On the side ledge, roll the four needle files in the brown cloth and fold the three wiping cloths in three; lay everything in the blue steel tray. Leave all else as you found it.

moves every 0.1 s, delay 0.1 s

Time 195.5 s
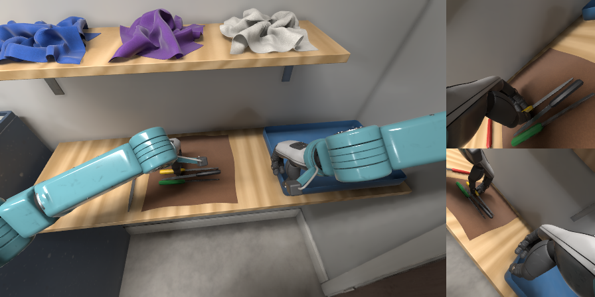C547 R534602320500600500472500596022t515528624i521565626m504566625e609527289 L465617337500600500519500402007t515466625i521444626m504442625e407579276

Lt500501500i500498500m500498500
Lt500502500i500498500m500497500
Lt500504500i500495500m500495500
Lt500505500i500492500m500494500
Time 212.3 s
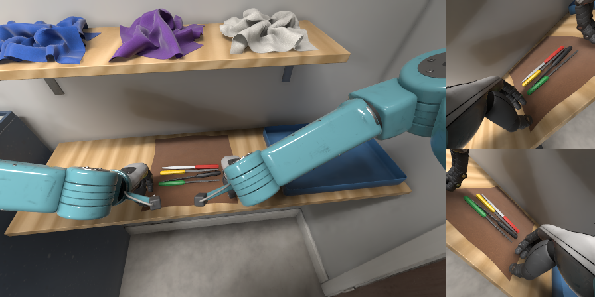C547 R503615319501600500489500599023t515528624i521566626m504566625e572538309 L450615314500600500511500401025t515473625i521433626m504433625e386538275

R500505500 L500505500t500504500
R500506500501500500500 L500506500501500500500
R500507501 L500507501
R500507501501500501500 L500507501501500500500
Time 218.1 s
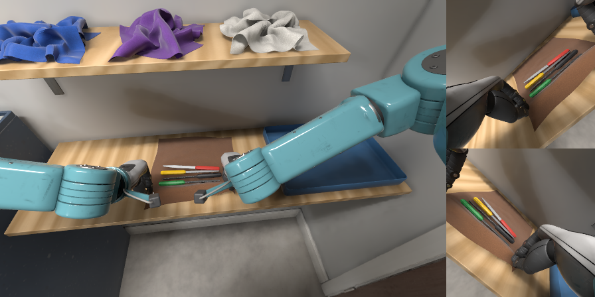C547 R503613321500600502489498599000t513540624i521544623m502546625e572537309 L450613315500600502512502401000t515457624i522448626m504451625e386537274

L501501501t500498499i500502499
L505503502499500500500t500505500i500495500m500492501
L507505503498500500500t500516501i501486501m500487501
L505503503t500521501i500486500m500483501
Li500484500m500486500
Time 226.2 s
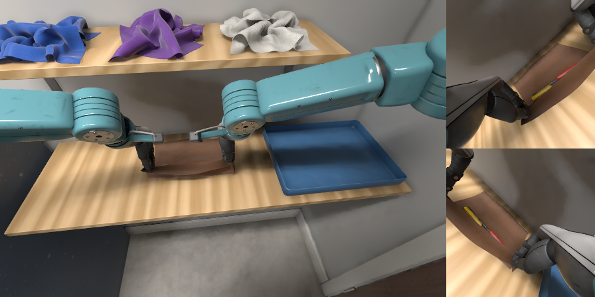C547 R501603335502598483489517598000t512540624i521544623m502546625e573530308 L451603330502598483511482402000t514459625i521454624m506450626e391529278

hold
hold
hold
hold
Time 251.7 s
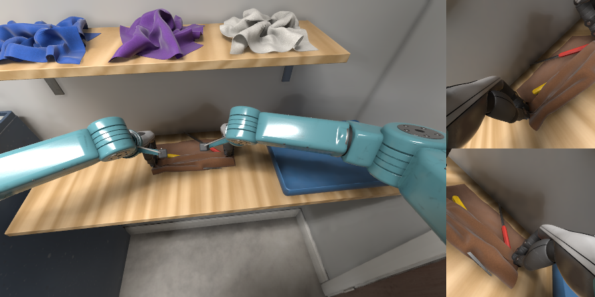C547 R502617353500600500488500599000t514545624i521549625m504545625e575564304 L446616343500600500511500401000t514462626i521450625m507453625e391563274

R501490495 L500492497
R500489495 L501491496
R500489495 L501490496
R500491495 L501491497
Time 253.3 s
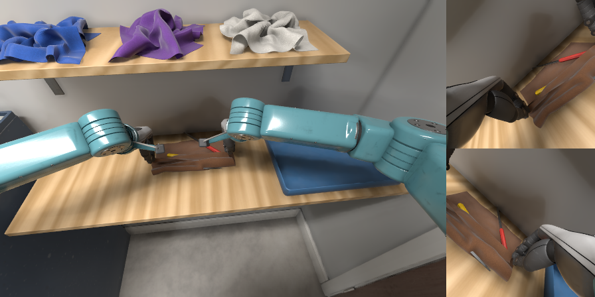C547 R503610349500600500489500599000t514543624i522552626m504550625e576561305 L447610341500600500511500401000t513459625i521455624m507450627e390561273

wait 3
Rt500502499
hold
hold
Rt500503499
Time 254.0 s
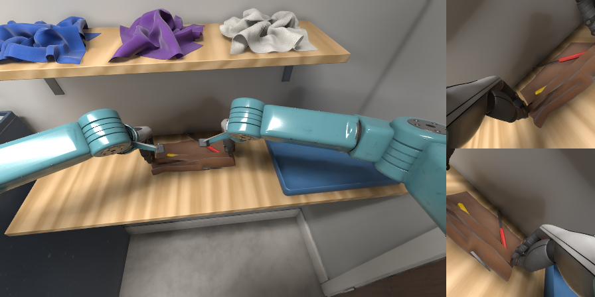C547 R503610349500600500489500599000t514543624i522551626m504549625e576561305 L447610341500600500511500401000t512459625i521455624m507450627e390561273

hold
Rt500502499i500499499m500501499 L500498499
Rt500495500i500505500m500507500 L499495497501500500500
R501499500t500486501i501514502m500512501 L499492495503500500500
R501498499t500483500i501516501m499517501 L499489493504500500500
R502497499i499513500m500513500 L499488490505500501500
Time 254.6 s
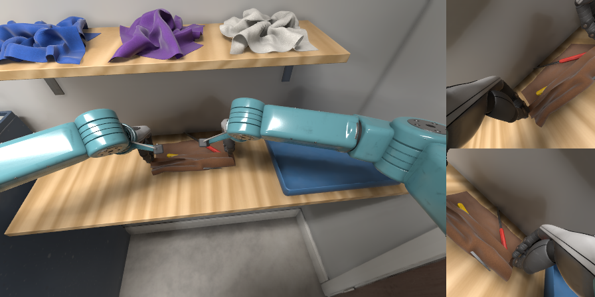C547 R503610349500600500489500599002t514538624i522556626m504555625e577561305 L446609340500600502511502401000t512459625i521455624m507450627e388561272

R502498499i499506499 L500488489506500501500
R502498499t501497500 L500491488505500501500
R502498498 L500492487504500500500
R502497497t501500501i499499500 L500494486504500500500e493496494
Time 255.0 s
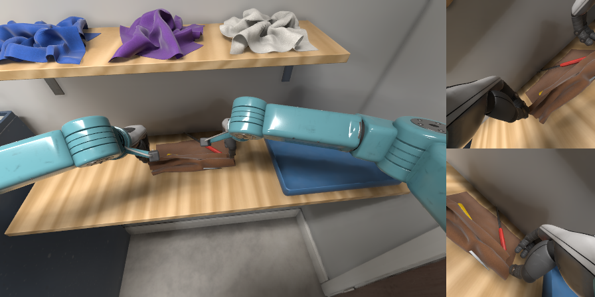C547 R503609349500600500489500599027t514526624i522568626m504568625e577561304 L446604336499600510511510401000t512459625i521455624m507450627e386560270

R502497495 L501495485504500501500
R502497495 L501496486503500501500
R501498496 L501497489502500500500
R500498497 L500499492502500500500
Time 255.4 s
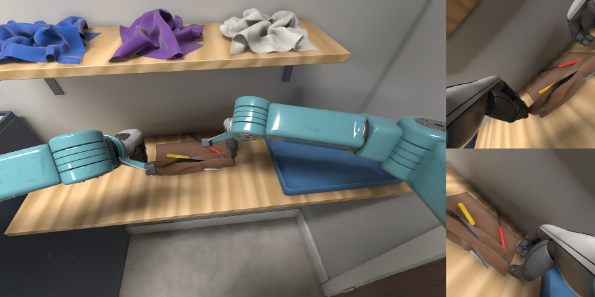C547 R504608347500600500489500599027t515525624i521567626m504568625e579561304 L446601330498599515511516402000t512459625i521455624m507450627e383559267

hold
R501500500 L500500499
hold
hold
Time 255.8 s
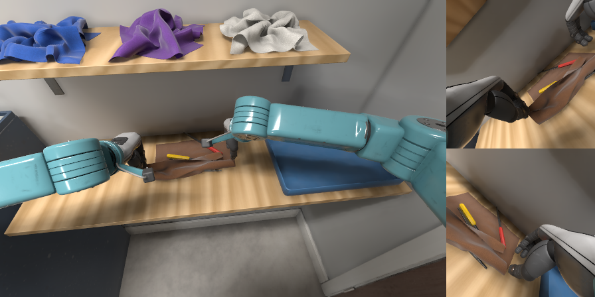C547 R504608346500600500489500599027t515526625i521567626m504568625e579561304 L446601328498598517511517402000t512459625i521455624m507450627e382560266

hold
hold
hold
hold
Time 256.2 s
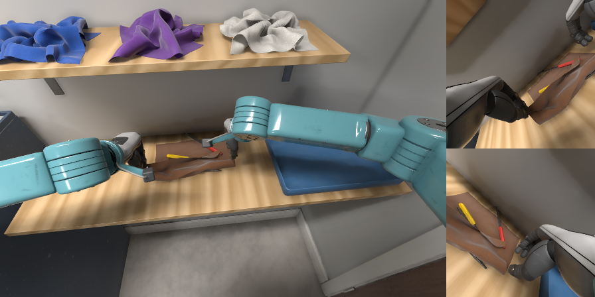C547 R505608347500600500489500599027t515526625i521567626m504568625e579561304 L447601328498599517511517402000t512459625i521455624m507450627e382559266

R494501503t500502499i500498499
R488502507t501506499i500495499m501498500
R482503511t500502500i500499500e481498506
R481504512t500504499i500497499e479498505
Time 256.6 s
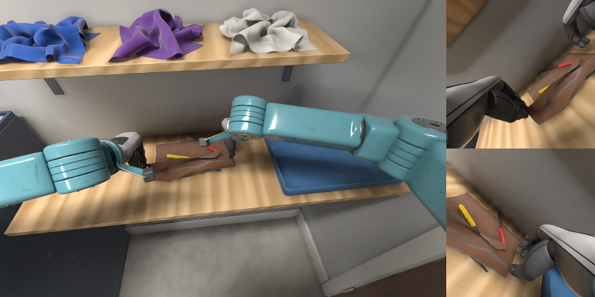C547 R502608348500600500489500599024t515528624i521565625m504568625e576561305 L447601328498599517511517402000t512459625i521455624m507450627e382559266

R485505509t501511497i500493498m500496499e483500503
R490506506t500499500i500501500m500499500
R495507503
R498508502t499493502
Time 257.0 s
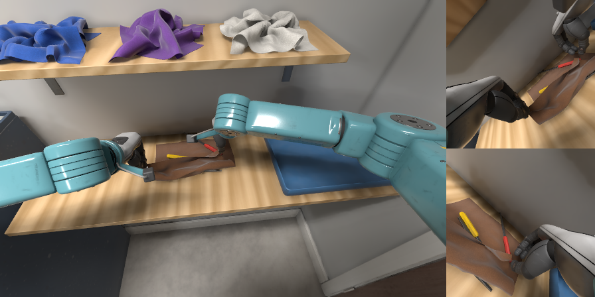C547 R496610352500600499489501599013t516534622i521560624m504565625e569561306 L447601328498598517511517402000t512459625i521455624m507450627e382560266

R499509501
R499509500
R499507500
R500505501
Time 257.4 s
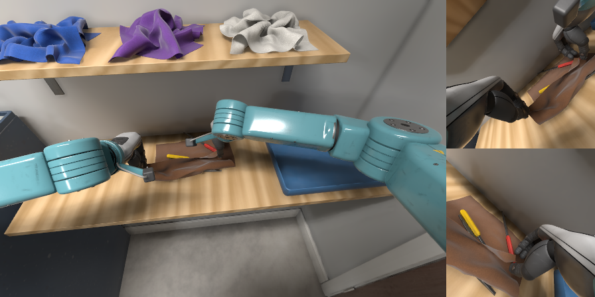C547 R495614352500600500489500599022t515528624i521565625m504565625e568563306 L447601328498599517511517402000t512459625i521455624m507450627e382559266

R500503500
hold
hold
hold
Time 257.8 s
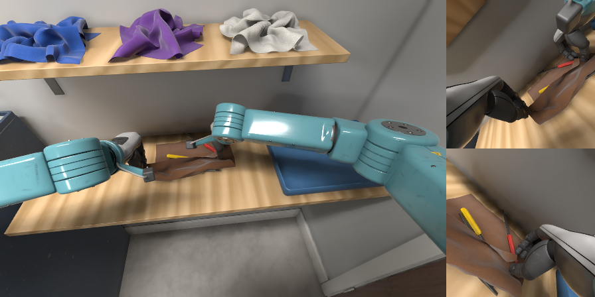C547 R495615352500600500489500599022t515528624i521565625m504565625e568563306 L447601328498599517511517402000t512459625i521455624m507450627e382559266

Rt500505500i500496500m500496500
hold
Rt500505500i500496500m500495500
Rt500504500i500495500m500495500
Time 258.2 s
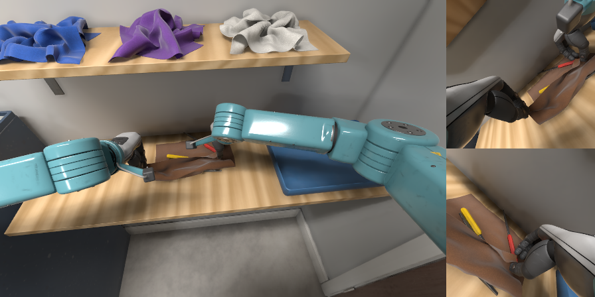C547 R495615352500600500489500599016t515531624i521562625m504562625e568563306 L447601328498599517511517402000t512459625i521455624m507450627e382559266

Rt500504500m500496500
Rt500504500i500495500m500495500
Rt500504500i500495500m500495500
Rt500504500i500495500m500495500
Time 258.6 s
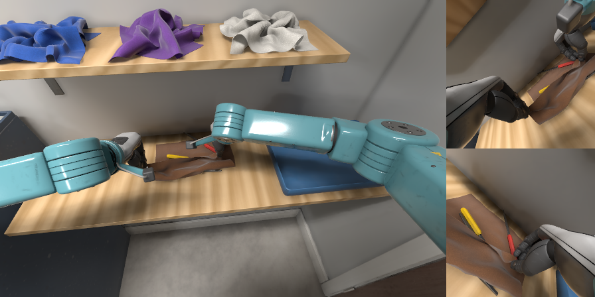C547 R495615352500600500489500599007t515536624i521558625m504557625e568563306 L447601328498599517511517402000t512459625i521455624m507450627e382559266

Rt500504500i500495500m500495500
Rt500505500i500495500m500495500
Rt500505500i500495499m500495500
Rt500505500i500494499m500495500
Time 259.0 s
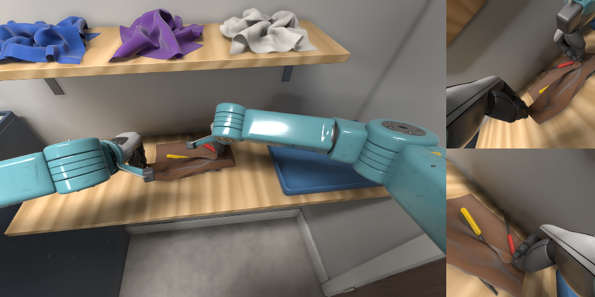C547 R495615352500600500489500599000t515540625i521552626m504551625e568563306 L447601328498599517511517402000t512459625i521455624m507450627e382559266

Rt500506500
Rt500505499i500498499m500499499
Rt501514495i499491497m500496497
Rt503526490i498484493m500492495
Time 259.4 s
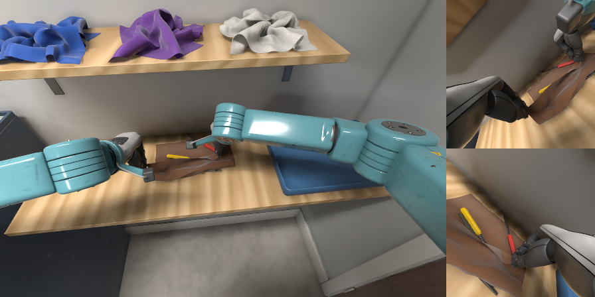C547 R495615352500600500489500599000t515540626i521550625m504548626e568563306 L447601328498599517511517402000t512459625i521455624m507450627e382559266

Rt504532486i497480490m501490494
Rm501490495
hold
Ri497481491
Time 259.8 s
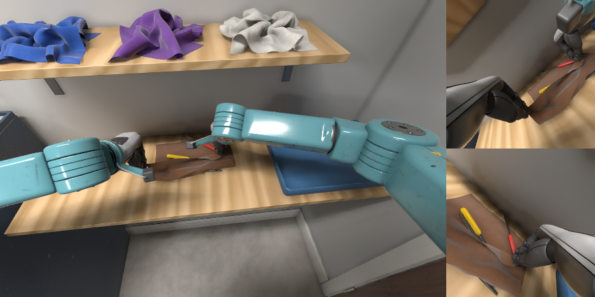C547 R495615352500600500489500599000t513545625i522549625m503547625e568563306 L447601328498599517511517402000t512459625i521455624m507450627e382559266

hold
hold
hold
Rt499501499i499500500m497504500
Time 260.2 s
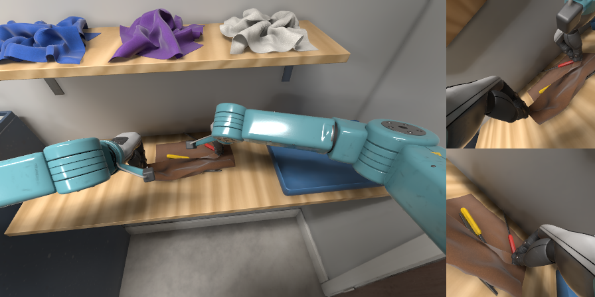C547 R495615352500600500489500599000t516544625i522549625m507546625e568563306 L447601328498599517511517402000t512459625i521455624m507450627e382559266

Rt499500499i499501500
Rt503528487i497481491m498491495
Rt503530487i497478490
hold
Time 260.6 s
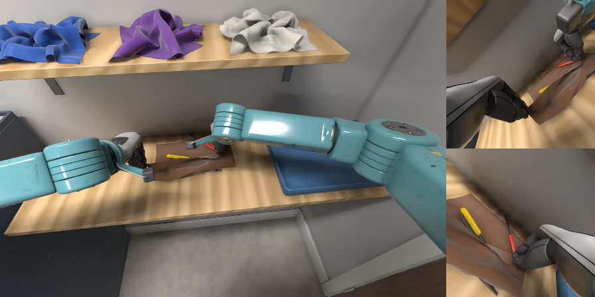C547 R495615352500600500489500599000t515544625i521551626m505548625e568563306 L447601328498599517511517402000t512459625i521455624m507450627e382559266

hold
R501498499
R501495498t500500499i500501500m497504500
R502493497t503529487i497480491m498492496
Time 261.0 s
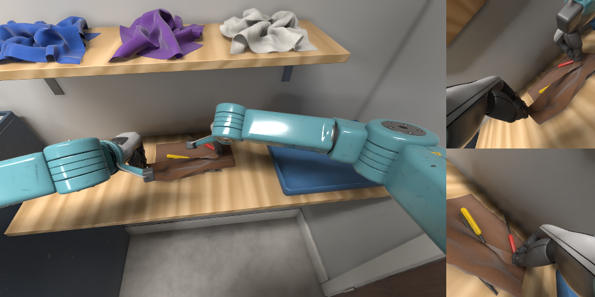C547 R495615352500600500489500599000t515543625i521549625m507546625e568563306 L447601328498599517511517402000t512459625i521455624m507450627e382559266

R503491495m499491495
R503490495
R503491495
R502493496t502497500i499502500m501505501
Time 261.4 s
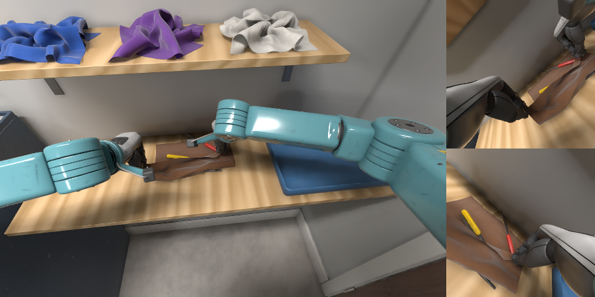C547 R496611350500600500489500599000t513546624i522548625m503545624e570562306 L447601328498599517511517402000t512459625i521455624m507450627e382559266

R501495497t501496500i500503501
Rm501505501
Rt500499499i501499500
R500500500t500501499i500498499
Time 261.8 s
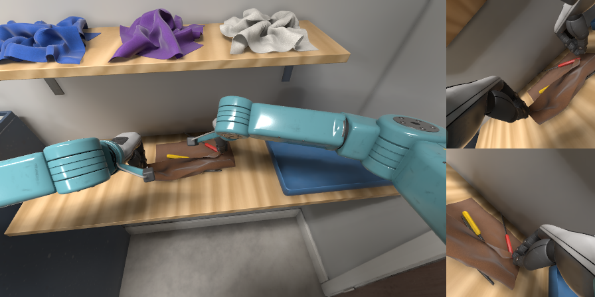C547 R497609349500600500489500599000t514544624i522552626m504549625e571561306 L447601328498599517511517402000t512459625i521455624m507450627e382559266

Ri500498499m499500500
Rt500503499i500498499m500499500
Ri500497499
R499500501500501500500t501502499i500498499
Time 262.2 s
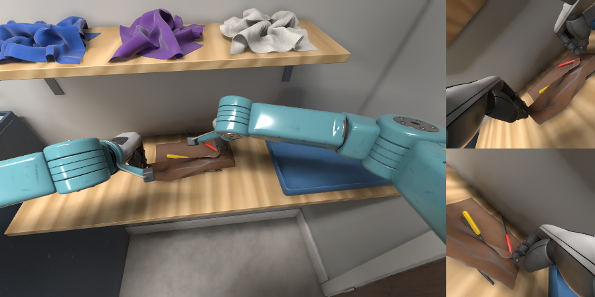C547 R497609349500600500489500599000t514543624i522551626m503550625e571561306 L447601328498599517511517402000t512459625i521455624m507450627e382559266

R498500503500505500500t500495500i500505500m500506500
R496500506500509500500t500485501i501513501m500511501
R494501509500514500500t500481501i500517501m500514501
R493501510500516500500i500514500m500514500
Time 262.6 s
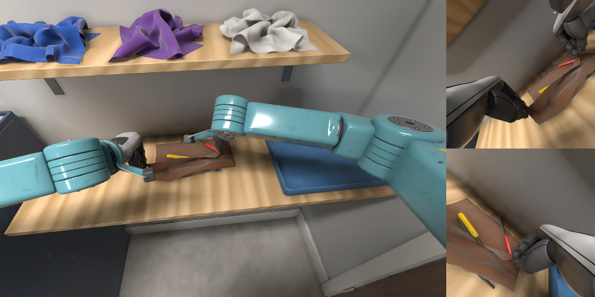C547 R496609350500600500495500600001t514539624i523555626m503555626e568561306 L447601328498599517511517402000t512459625i521455624m507450627e382559266

R492501510500517500500t501492500i499508499e474497503
R492501511501517500500i499503499
R492501511501517499500t501500500i498501500m501502500
R491501511500517500500i499500500
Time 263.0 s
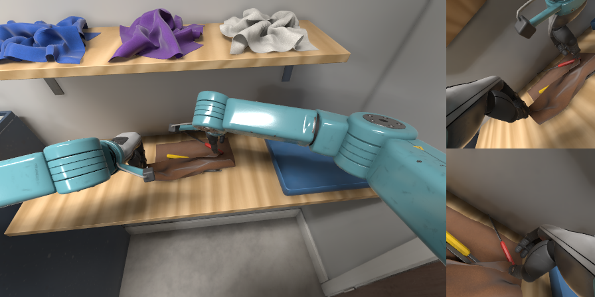C547 R493610355500600500520500598029t514524624i522569625m503568626e558561307 L447601328498599517511517402000t512459625i521455624m507450627e382559266

R491501511500517500500
R491503511501517500500
R490507510501517500500
R491509509501515500500e468494494
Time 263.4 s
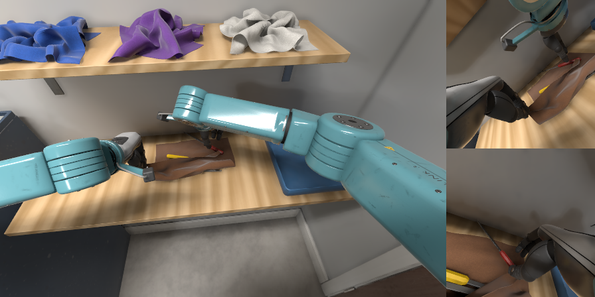C547 R489611359500600499543501590029t515525624i521569625m504569626e545561306 L447601328498599517511517402000t512459625i521455624m507450627e382559266

R495510505501510500500e477494496
R498509502501506500500e488497497
R500511500
R500510500
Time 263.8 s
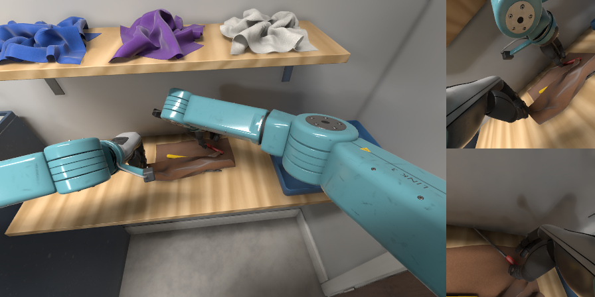C547 R487615362500600500558500582029t515525624i521569625m504569626e535559304 L447601328498598517511517402000t512459625i521455624m507450627e382560266

R500509500
R500506500
hold
hold
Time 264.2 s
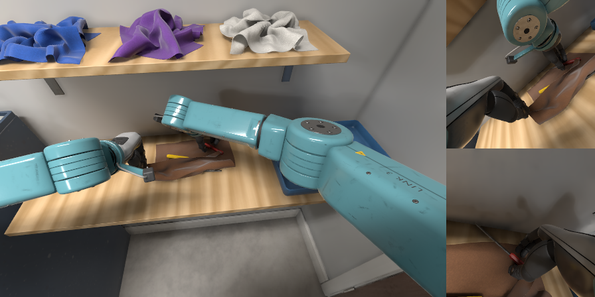C547 R487618362500600500558500581029t515525624i521569625m504569626e534561303 L447601328498599517511517402000t512459625i521455624m507450627e382559266

hold
Rt500505500i500496500m500495500
Ri500495500m500494500
Rt500505500i500495500
Rt500504500i500495500m500494500
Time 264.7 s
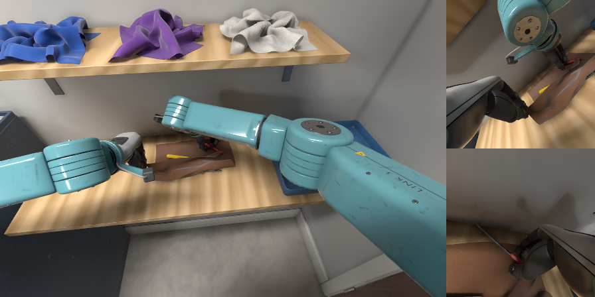C547 R487618362500600500558500582023t515528624i521566625m504565626e534561303 L447601328498599517511517402000t512459625i521455624m507450627e382559266

Rt500504500i500495500m500494500
Rt500504500i500495500m500494500
Rt500504500i500495500m500494499
Rt500504500i500495500m500494499
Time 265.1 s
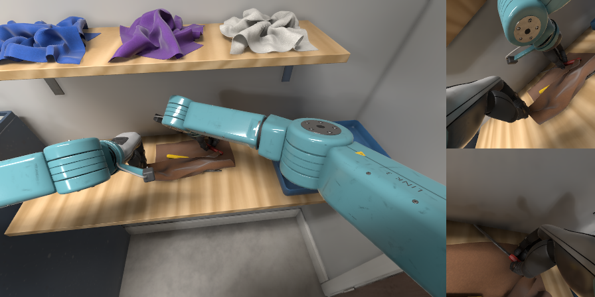C547 R487618362500600500558500582012t515532624i521560625m504558626e534561303 L447601328498599517511517402000t512459625i521455624m507450627e382559266

Rt500499500i500495500m500499499
Rt500503499i500498499m500499499
Rt501510497i499496498m500498498
Rt502516495i499494497m500495498
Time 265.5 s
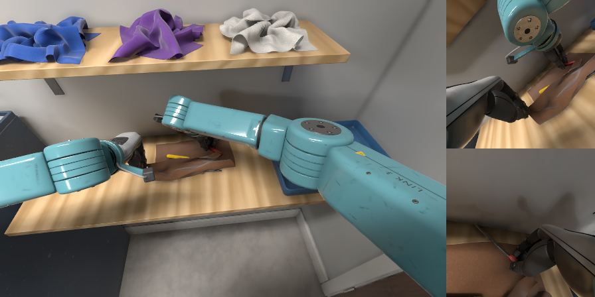C547 R487618362500600500558500582009t515532625i521556626m504556625e534561303 L447601328498599517511517402000t512459625i521455624m507450627e382559266

Rt502518494i499491496m500494498
Rt501516495
hold
hold
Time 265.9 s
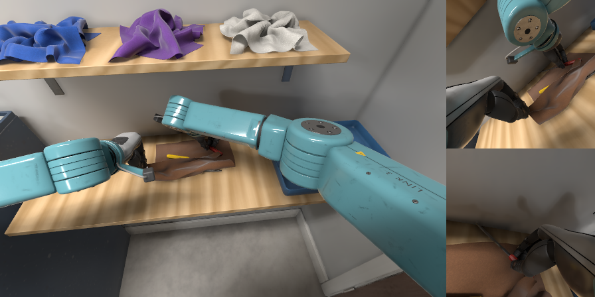C547 R487618362500600500558500582006t515535624i521556625m504556625e534561303 L447601328498599517511517402000t512459625i521455624m507450627e382559266

hold
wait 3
R500500500
R500497500
R501494499500499500500
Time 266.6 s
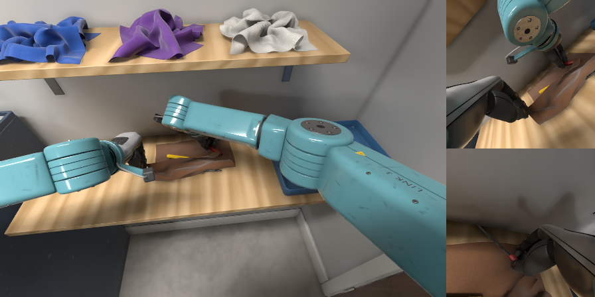C547 R487618362500600500558500582006t515535624i521556625m504556625e534561303 L447601328498599517511517402000t512459625i521455624m507450627e382560266

R502492498500498500500
R502492498500496500500
R500494499499492500500
R499497500499488500500
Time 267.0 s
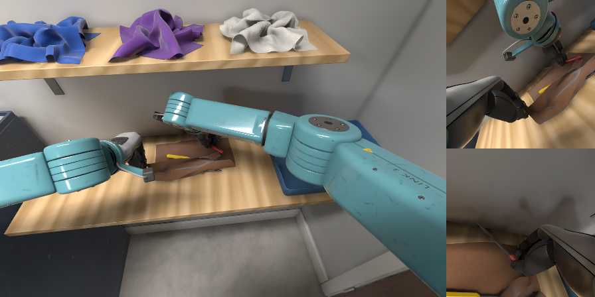C547 R487615361500600500554500584006t515535624i521556625m504556626e537560304 L447601328498599517511517402000t512459625i521455624m507450627e382559266

R498498500500486500500
R497498500500485500500
R496499499500484500500
R495499500500484500500
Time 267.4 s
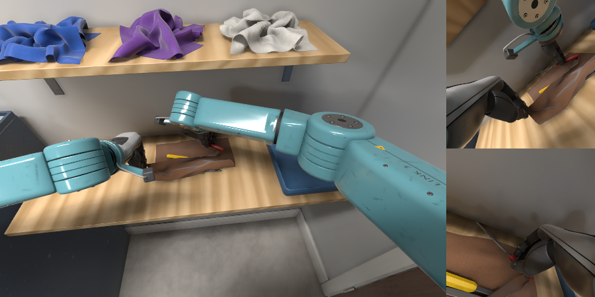C547 R486614361500600500538500592006t515535624i521556625m504556626e543560306 L447601328498599517511517402000t512459625i521455624m507450627e382559266

R495500500500485500500
R495499500500485500500
R496500500500484500500e511496503
R495500500499484500500
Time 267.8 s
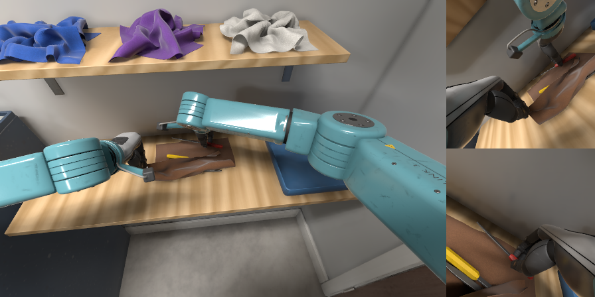C547 R484614361501600500513500599006t515535624i521556625m504556626e547560306 L447601328498599517511517402000t512459625i521455624m507450627e382559266

R495502500499484501500
R495503500500485501500
R497503500500488500500
R498503500500492500500
